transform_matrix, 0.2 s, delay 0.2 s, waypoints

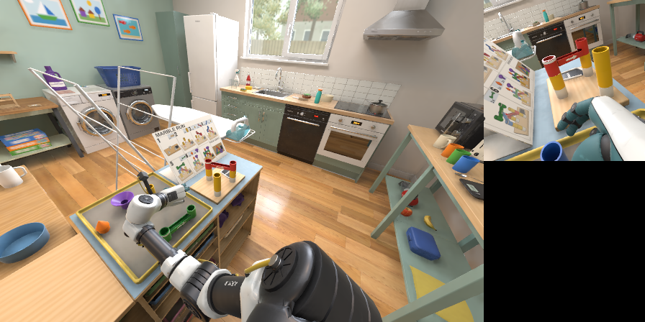R 599 -383 884, 69 -40 -60, -50 -87 1, 48, tips 15 15 124, 24 78 126, 6 78 125, -10 40 66, -21 39 60. Base. Head -57 31. Camera 75 -79 1420, 42 -72 -55, -84 -54 6
matrix: 0.523 -0.500 0.690 0.599 -0.297 -0.866 -0.403 -0.383 0.799 0.006 -0.602 0.884; gripper: 0.048; thumb: 0.015 0.015 0.124; index: 0.024 0.078 0.126; middle: 0.006 0.078 0.125; ring: -0.010 0.040 0.066; little: -0.021 0.039 0.060
base: 0.000 0.000 0.000
head: -1.001 0.549

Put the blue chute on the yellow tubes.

matrix: 0.525 -0.496 0.692 0.618 -0.296 -0.868 -0.398 -0.395 0.798 0.004 -0.602 0.854; middle: 0.006 0.079 0.125; ring: -0.010 0.041 0.066
base: 0.000 -0.001 0.001
head: -0.992 0.549
